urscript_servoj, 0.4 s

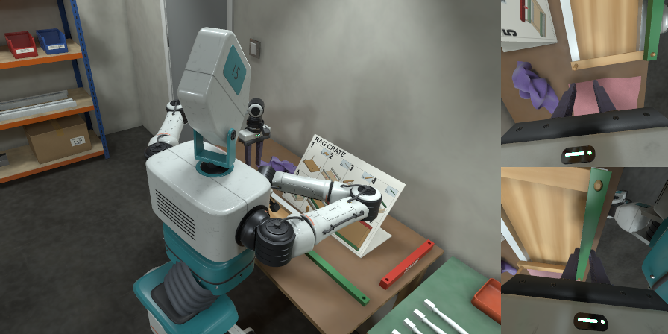R joints 89 16 -94 130 -108 66 36, 263 84 80, 6 43 -90, -99 14 0, 24. L joints 95 47 -87 97 94 -96 -48, 480 239 129, 0 0 -100, -99 15 0, 42. Torso joints 304. Base. Camera -429 -597 941, 61 57 -56, 70 -71 4
servoj([1.5467, 0.2837, -1.6338, 2.2758, -1.8879, 1.1535, 0.6225]) # right
rq_move(207) # right
servoj([1.6524, 0.8258, -1.5110, 1.6951, 1.6435, -1.6829, -0.8453]) # left
rq_move(171) # left
set_torso([0.304])
set_base([0.000, 0.000, 0.0000])

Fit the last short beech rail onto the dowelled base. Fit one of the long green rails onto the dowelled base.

servoj([1.5435, 0.2808, -1.6407, 2.2734, -1.8951, 1.1549, 0.6231]) # right
rq_move(171) # right
set_base([0.000, 0.000, -0.0001])
